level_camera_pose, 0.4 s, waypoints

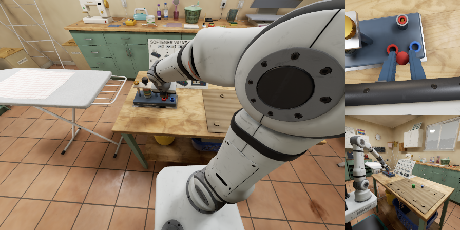R -32 419 491, 7 86 50, 99 -1 -12, 21. Base. Camera 527, 0 77 63, 100 0 0
R492605373507586550599499488021 B500500500

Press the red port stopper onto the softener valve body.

R486604371504586550600500493000
